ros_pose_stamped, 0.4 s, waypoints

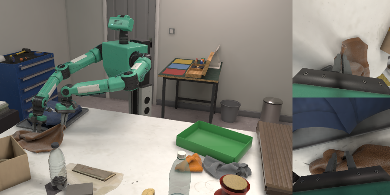R 800 -25 820, 23 2 -97, -40 92 -7, 26. L 716 209 946, 20 -7 -98, 97 -10 21, 5. Base. Camera 1413 1634 1687, -66 -67 -35, -72 70 2
right_pose: {position: {x: 0.7995, y: -0.0251, z: 0.8200}, orientation: {x: -0.205, y: 0.972, z: -0.012, w: 0.115}}
right_gripper: {position: 0.0263}
left_pose: {position: {x: 0.7161, y: 0.2092, z: 0.9459}, orientation: {x: 0.740, y: 0.664, z: 0.052, w: 0.095}}
left_gripper: {position: 0.0051}
base: {forward: 0.0000, left: 0.0000, turn_left: 0.000}

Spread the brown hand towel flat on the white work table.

right_pose: {position: {x: 0.8002, y: -0.0246, z: 0.8170}, orientation: {x: -0.205, y: 0.972, z: -0.012, w: 0.115}}
left_pose: {position: {x: 0.7160, y: 0.2089, z: 0.9461}, orientation: {x: 0.740, y: 0.664, z: 0.052, w: 0.094}}
left_gripper: {position: 0.0070}
base: {forward: -0.0001, left: -0.0003, turn_left: 0.000}
